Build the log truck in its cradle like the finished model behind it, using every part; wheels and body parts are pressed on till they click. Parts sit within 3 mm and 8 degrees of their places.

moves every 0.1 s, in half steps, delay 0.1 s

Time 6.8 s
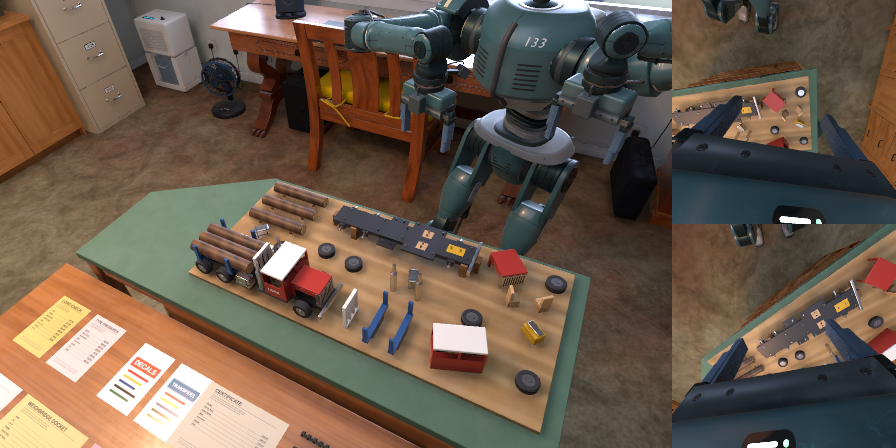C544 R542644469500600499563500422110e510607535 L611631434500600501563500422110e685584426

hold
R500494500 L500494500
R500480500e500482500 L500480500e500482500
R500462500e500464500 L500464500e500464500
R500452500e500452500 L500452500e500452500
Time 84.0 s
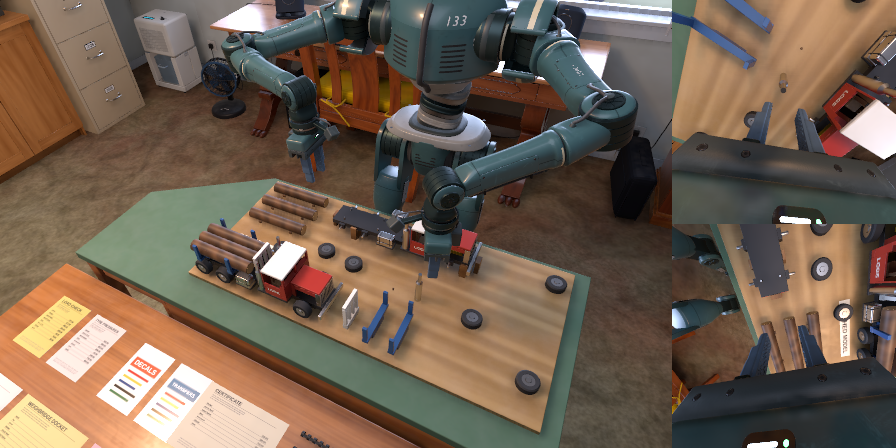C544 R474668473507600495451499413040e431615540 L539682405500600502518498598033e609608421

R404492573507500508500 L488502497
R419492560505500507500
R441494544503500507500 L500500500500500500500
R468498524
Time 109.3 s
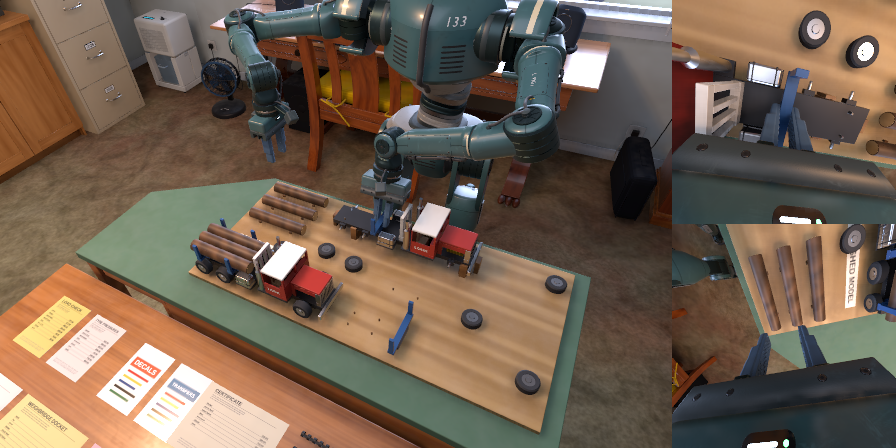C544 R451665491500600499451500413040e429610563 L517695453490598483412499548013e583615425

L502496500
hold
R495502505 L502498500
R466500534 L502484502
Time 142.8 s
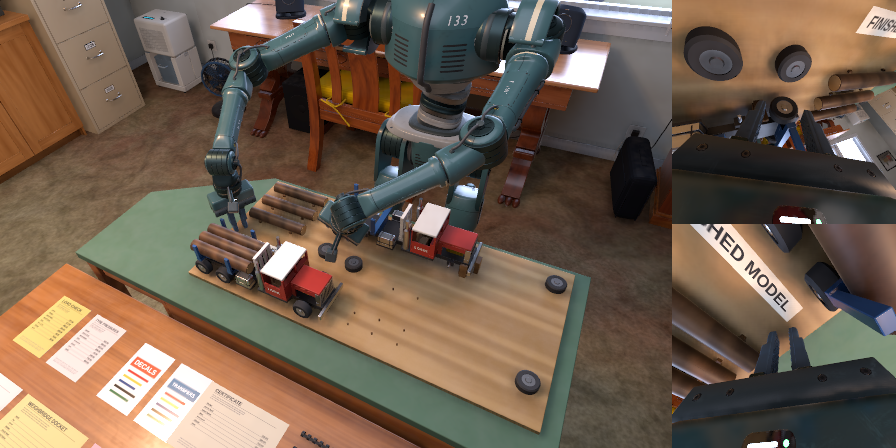C544 R421706467500600499414499449016e434625537 L491695449486580558419457539050e565626437

L515502460513438470512
L517514459517428467500
L515516460523428468500
L515516460528428473500e541506482
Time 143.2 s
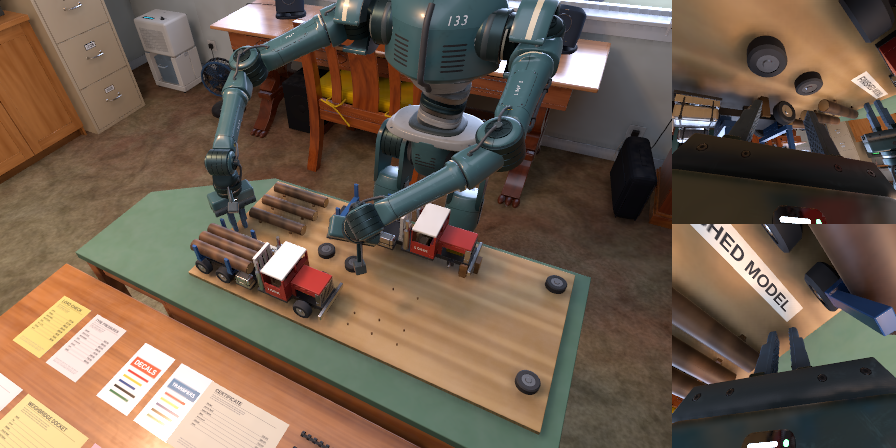C544 R421706467500600499414499449016e434625537 L494694440476578558404474496062e572625432

L515514460531428480500e551512481
L515514460534430487500
L514514462534436493500
L511512470527450498500
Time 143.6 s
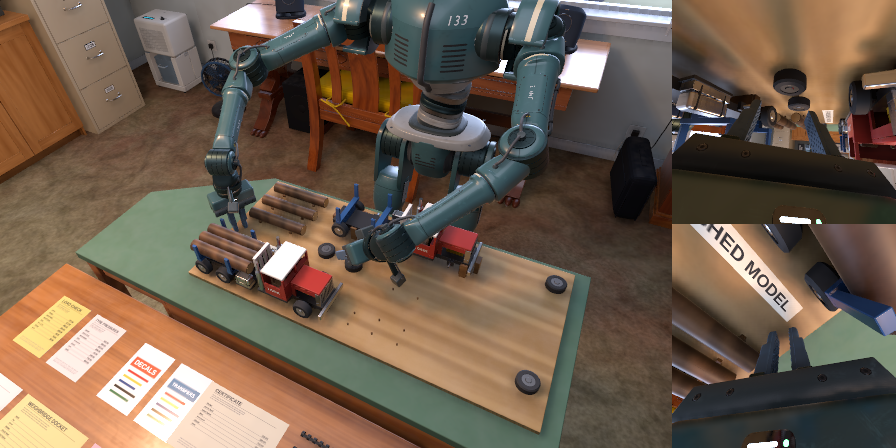C544 R421706467500600499414499449016e434625537 L498697432456568558417493445062e582628429

L507508479518466502500
L503506488510482502500
hold
L497504497500498498500
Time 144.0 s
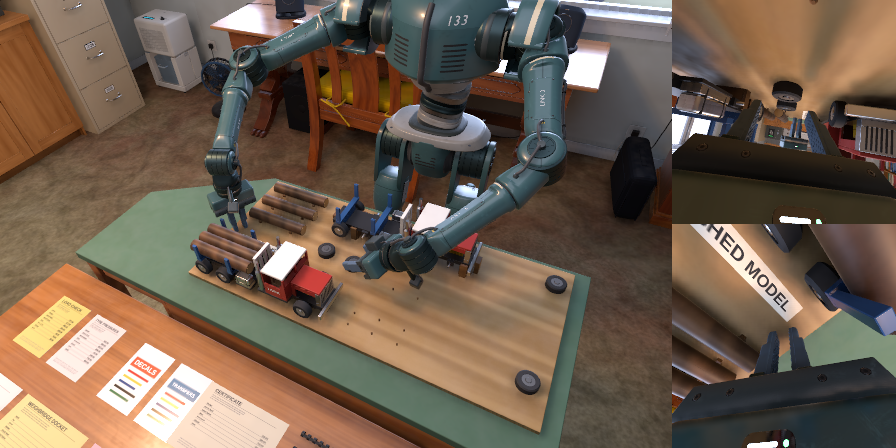C544 R421706467500600499414499449016e434625537 L500698429443561555431500428062e592631428

L496504499
hold
hold
L493512503
L490522506
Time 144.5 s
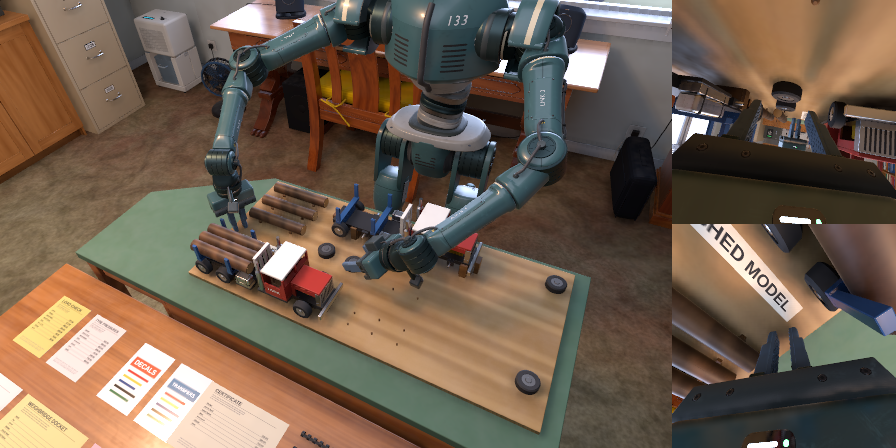C544 R421706467500600499414499449016e434625537 L500698429443561554431501427062e592631427

L488530508
L488530508
L489526506
L491518504
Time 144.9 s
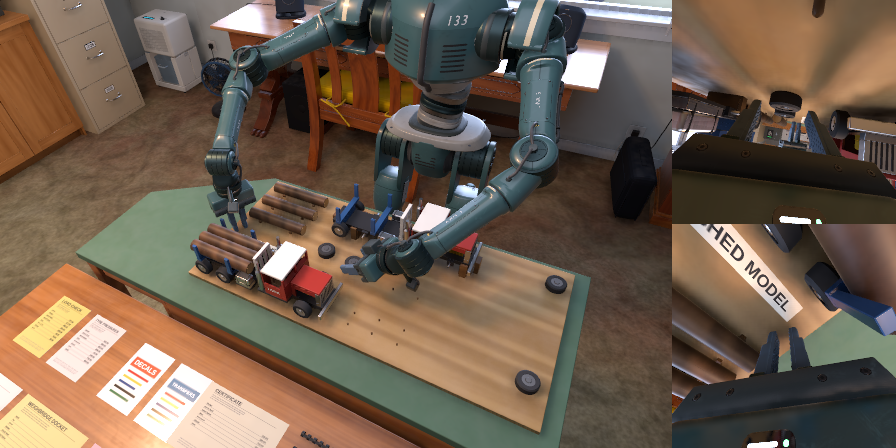C544 R421706467500600499414499449016e434625537 L498703430443561555431501427062e589634429

hold
hold
L498504498
L498504498500500500470
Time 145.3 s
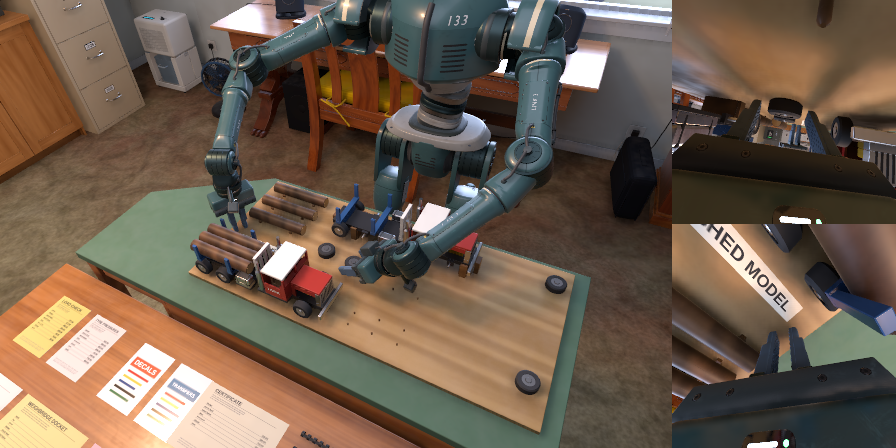C544 R421706467500600499414499449016e434625537 L497705431443561554431500427062e588636430

hold
hold
L496502499500500498500
hold
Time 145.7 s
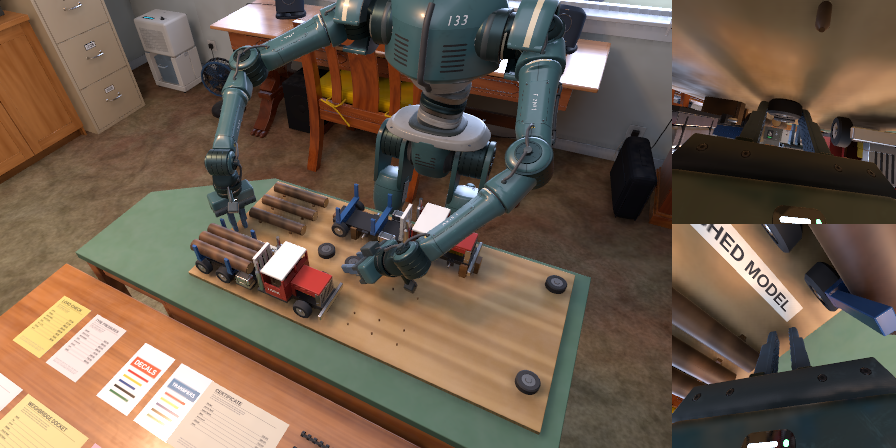C544 R421706467500600499414499449016e434625537 L497705431443561554431500427043e588636430

hold
hold
hold
L498486498
L498464498495506495500
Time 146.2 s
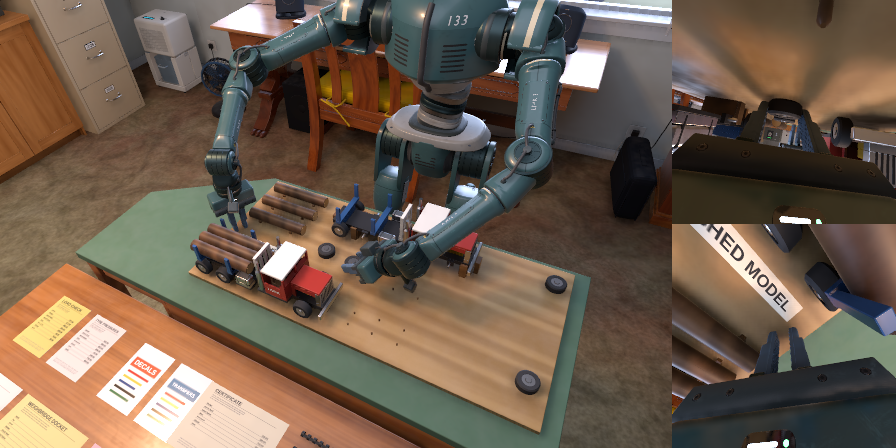C544 R421706467500600499414499449016e434625537 L497705431443562554431501427042e587636430

L498428500481520484500
L499400504469536473500
L504386509460544469500
L510388519454546467500
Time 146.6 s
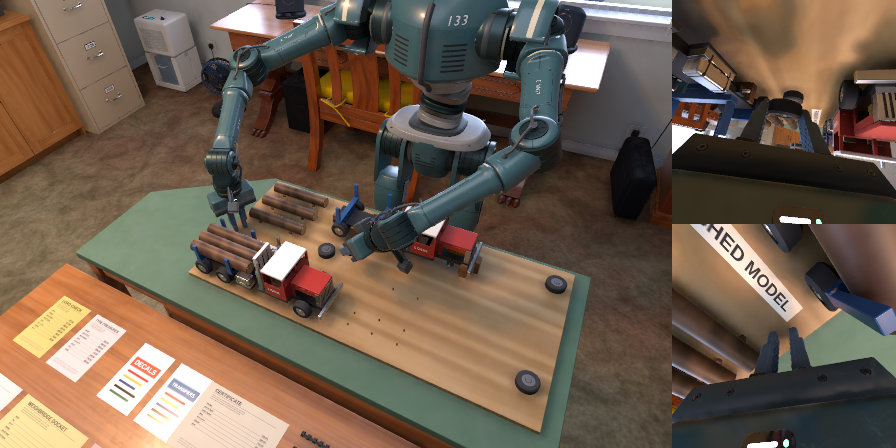C544 R421706467500600499414499449016e434625537 L498688432461576552420500440042e586622426

L521398537451546473500
L530414560452544477500
L540448580451544481500
L546480596448546485500e470394536
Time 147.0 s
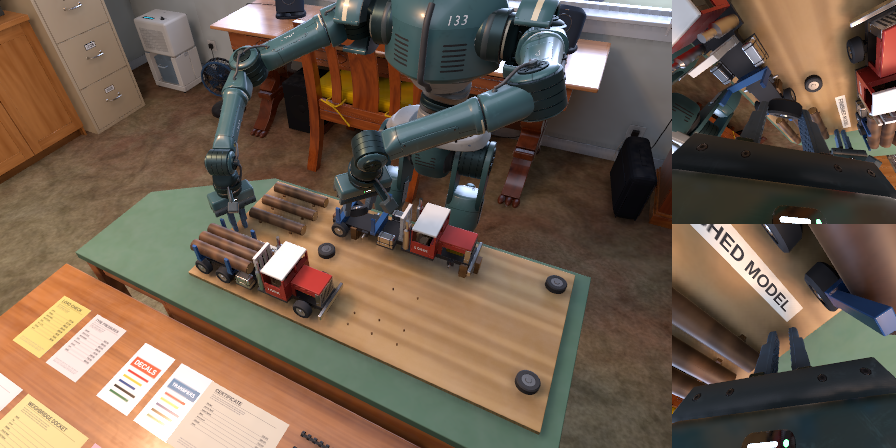C544 R421706467500600499414499449016e434625537 L503668442490595529405500469042e580595426

L551498603447546490500
L552506601448546495500
L547532592449544499500
L542562581448544503500e403468587
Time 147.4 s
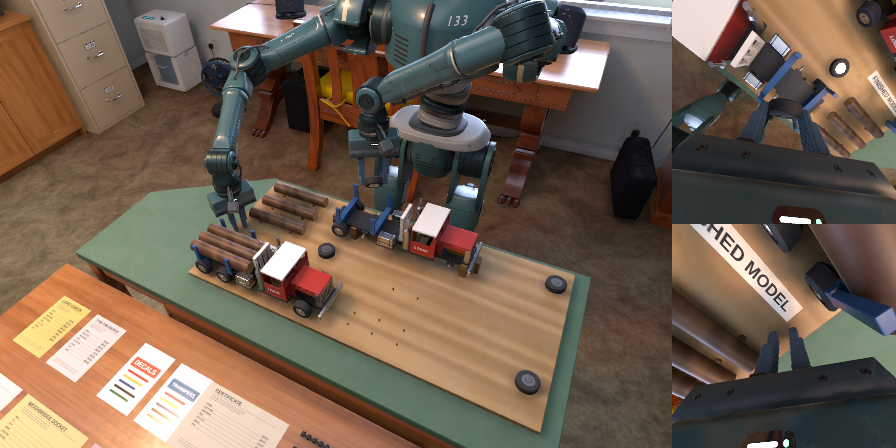C544 R421706467500600499414499449016e434625537 L514667463499600491400500503042e572574436

L530592558449544507500e398534566
L517608534450546514500e406604537
L504616517453544518500e424652518
L494608507456540521500e450664512
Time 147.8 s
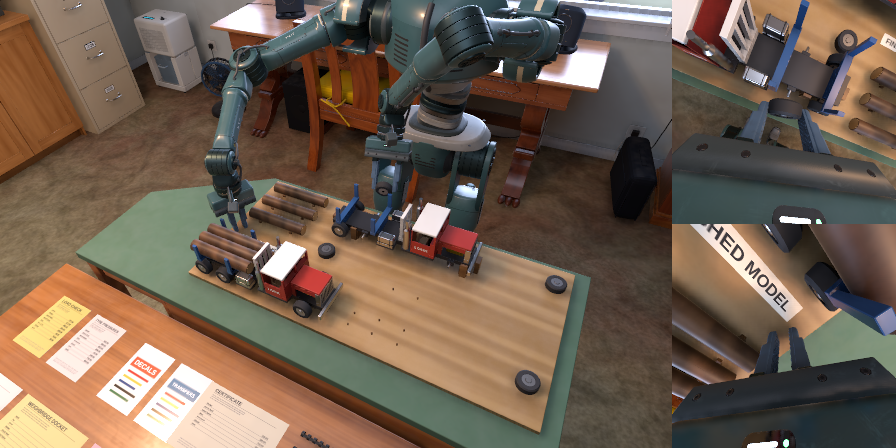C544 R421706467500600499414499449016e434625537 L521687474485589458406501535042e551579449

L489576495474526515500e487624495
Re503508497 L487540485490510506500e513570480
L488516479e519530478
L492510488500500500500e516524483
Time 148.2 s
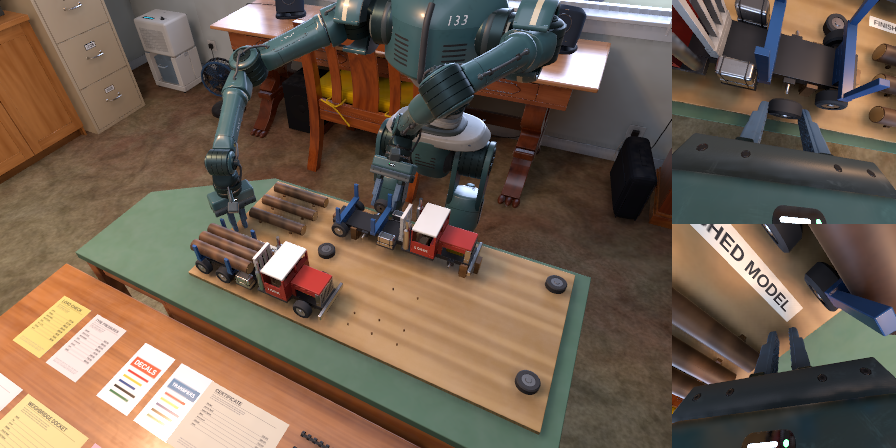C544 R421706467500600499414499449016e434625536 L520700473471580447412500548042e547604449

Le513520487
L497502495
Le508508493
L497502497
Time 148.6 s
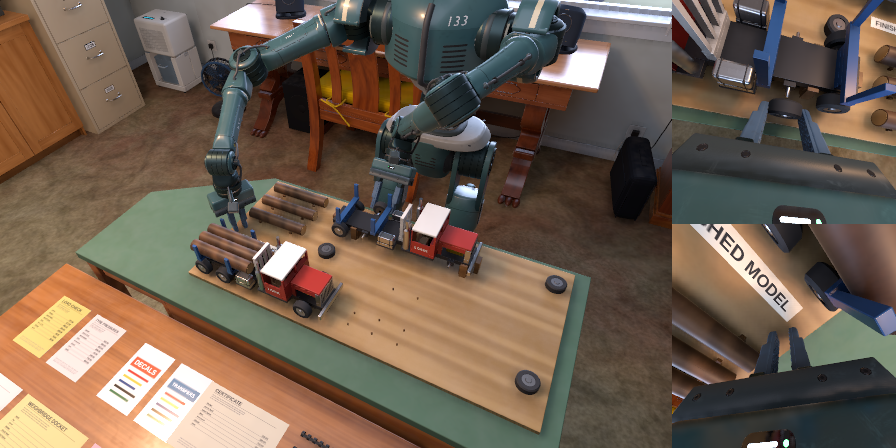C544 R421706467500600499414499449016e434625537 L519701472470580447413499549042e549608446

hold
hold
L495502495e505504495
L494502490e513512488
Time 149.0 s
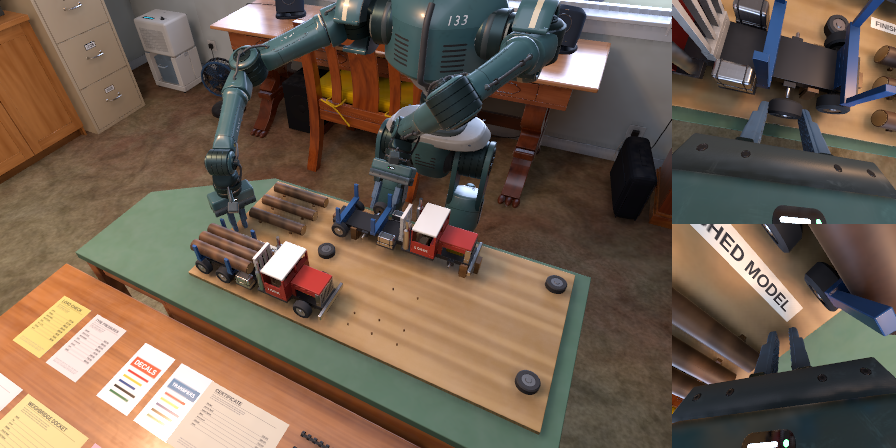C544 R421706467500600499414499449016e434625536 L519701472470580447413499549042e550609445

L492502488500498500500e516514485
L492502488e516512485
L491502486e515510487
L489502485e516506485
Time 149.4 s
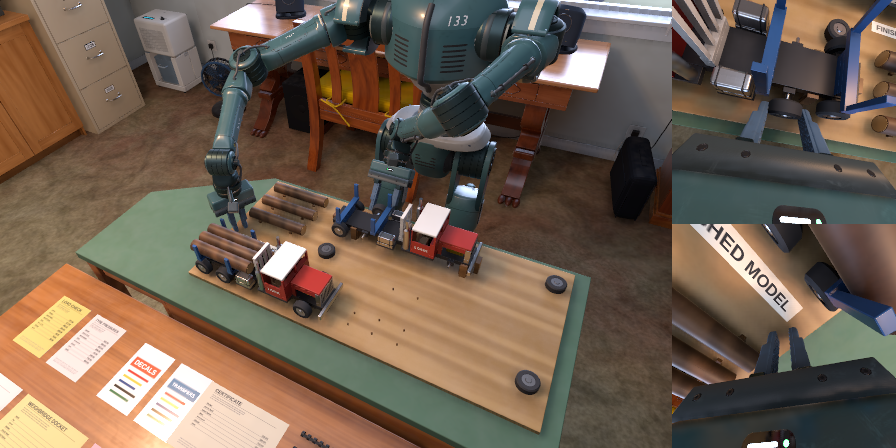C544 R421706467500600499414499449016e434625537 L518701470470580447412499548042e553611443

L492502488e510506492
hold
hold
L486502479e518506485
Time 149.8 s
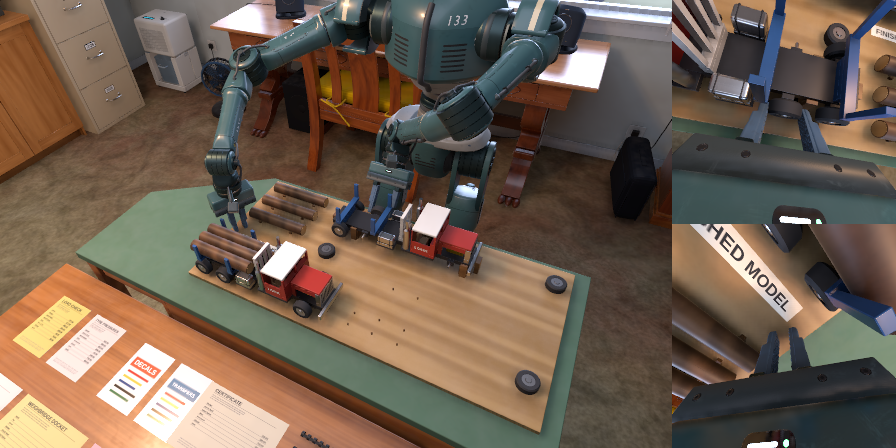C544 R421706467500600499414499449016e434625536 L517701468470579447412499548042e555612441

L478502462e529514478
L479502463e525508481
L479502463
hold
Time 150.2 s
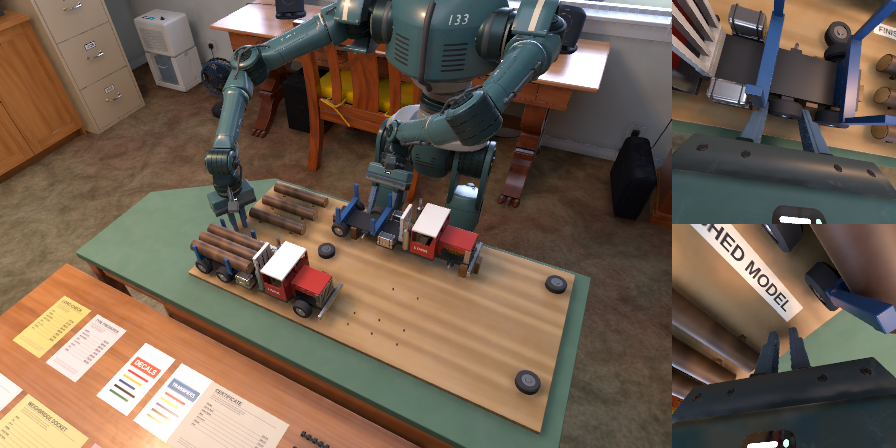C544 R421706467499600498414499449015e434625536 L517701468472582450413499549042e559614438

hold
L491502486
L500502502
L501502504
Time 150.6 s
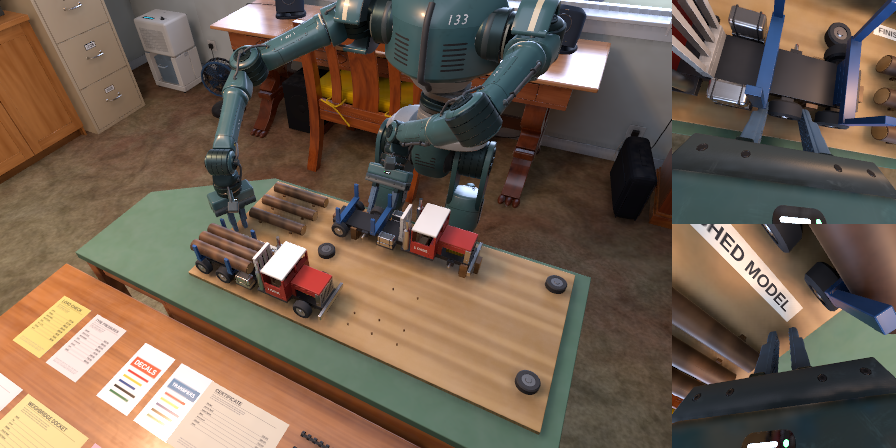C544 R421706467500600499414499449016e434625536 L517701467471581448412499548042e559615438

hold
hold
hold
L499502504502500498510
L499502504502500498508
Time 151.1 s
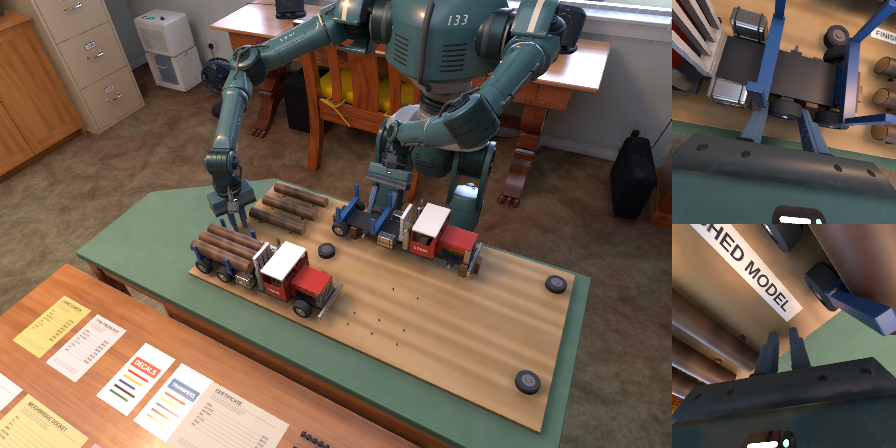C544 R421706467500600499414499449016e434625536 L517701467470579447412499548042e558616439

L500502502500500500500
L498502500
L499494504
L504482511
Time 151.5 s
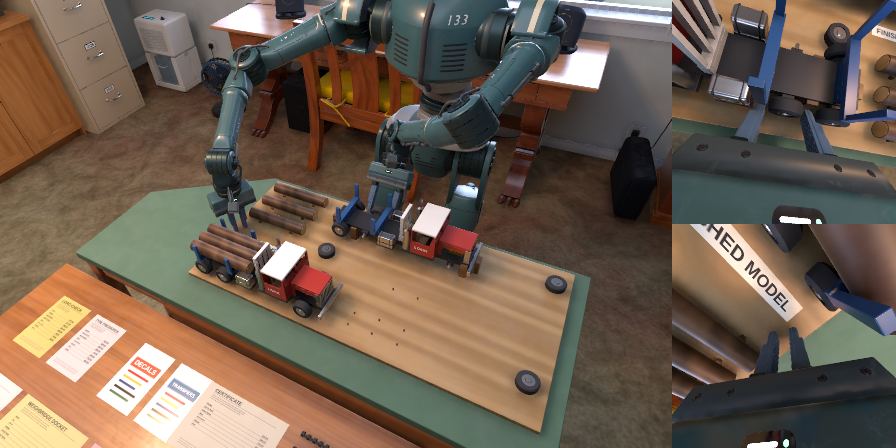C544 R421706467500600499414499449016e434625536 L517701468470580447412499548050e558616439

L508458518500496500500
L510430519498490500500e492464498
L514404509498484502512e497452495
L517388496496478501500e506446489
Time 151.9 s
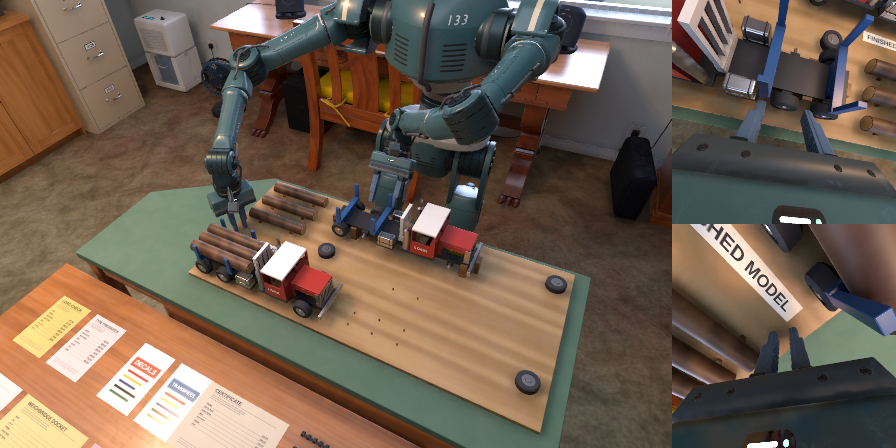C544 R421706467500600499414499449016e434625536 L519692472472579446411499545050e557612439

L529394470496472501500e526448475
L544414438494470501500e551452462
L558446412494470501500e574456451
L567478398494470501500
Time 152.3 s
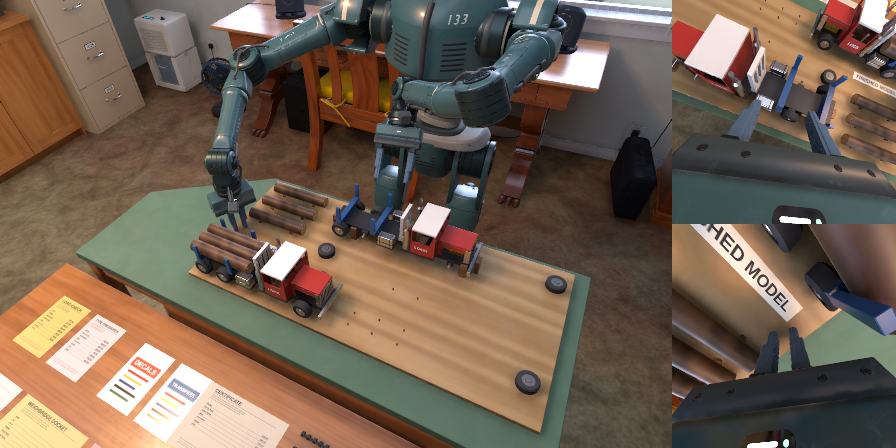C544 R421706467500600499414499449016e434625536 L526671466481577439404499529062e562601434

L571496393494470499500
L570502388494470499500
L568502388494470499500
L564502385494470501500e601480479
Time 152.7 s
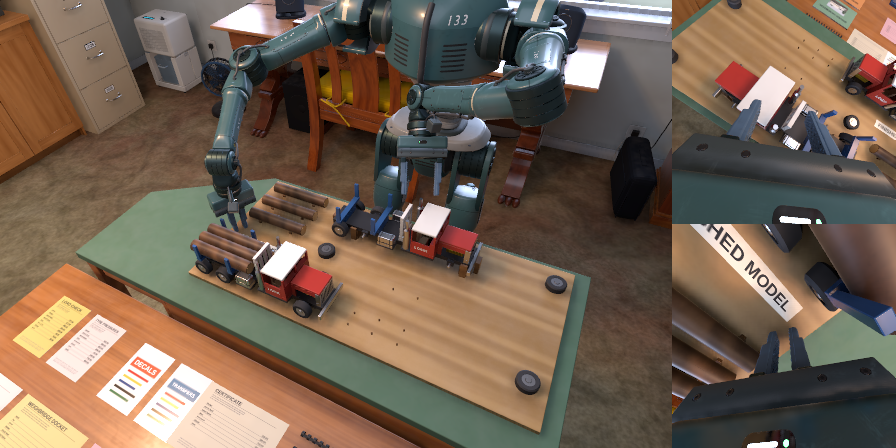C544 R421706467500600499414499449016e434625536 L541668445494575434400500508062e583596425

L560502386494470499500e598478485
L558500384494472499500e592486493
L554502383494472499500e578490499
L551502380494472499500e569492501
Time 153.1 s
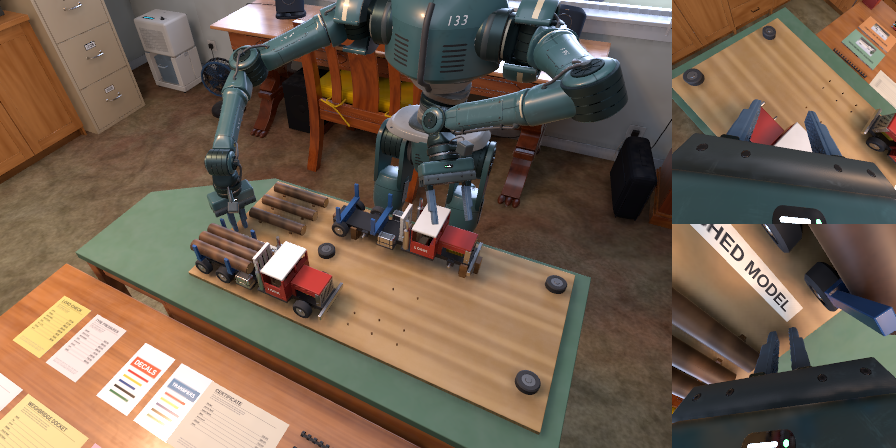C544 R421706467500600499414499449016e434625536 L555668421509572431401500487062e603593422

L547500379497474497500e554496504
L545500379497474497500e544502504
L543502378494474499500e524502503
L539502378494474499500e520518500
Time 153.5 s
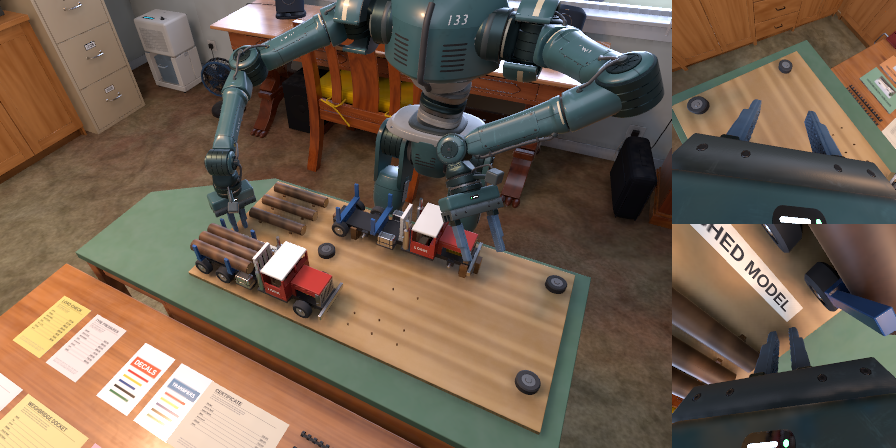C544 R421706467500600499414499449016e434625536 L565668396523569432405500468062e616592422

L537502377495474497500e509528498
L537510379497474497500e495530497
L531532388497476497500
L519564404497476497500
